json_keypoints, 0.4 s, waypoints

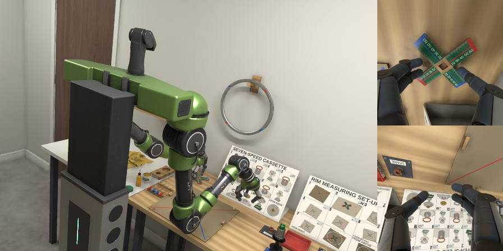R 545 -338 153, 36 12 -93, -31 95 0, 45, tips 0 -32 145, 12 30 147, -12 30 147. L 765 83 18, 0 0 -100, 100 -2 0, 65, tips 0 42 141, 12 -40 142, -12 -40 142. Base. Camera -751 -784 914, 79 52 -31, 59 -79 16
{"right": {"points": [502.3, -352.2, 264.1, 555.2, -368.7, 152.9, 535.0, -307.2, 153.0], "thumb": [0.0, -31.6, 145.4], "index": [11.5, 30.2, 146.6], "middle": [-11.5, 30.2, 146.6]}, "left": {"points": [765.0, 83.9, 137.8, 807.5, 82.4, 17.8, 722.7, 84.3, 17.7], "thumb": [0.0, 41.6, 140.7], "index": [11.5, -40.4, 141.8], "middle": [-11.5, -40.4, 141.8]}, "base": [0.0, 0.0, 0.000]}

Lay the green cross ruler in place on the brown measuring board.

{"right": {"points": [502.2, -352.4, 264.0, 555.0, -368.9, 152.8, 534.9, -307.6, 152.8], "thumb": [0.0, -31.2, 145.5], "index": [11.5, 30.8, 146.4], "middle": [-11.5, 30.8, 146.4]}, "left": {"points": [764.7, 84.1, 122.9, 805.9, 82.7, 3.1, 724.5, 84.5, 2.7], "thumb": [0.0, 38.6, 136.7], "index": [11.5, -37.4, 137.8], "middle": [-11.5, -37.4, 137.8]}, "base": [0.1, 0.0, 0.000]}
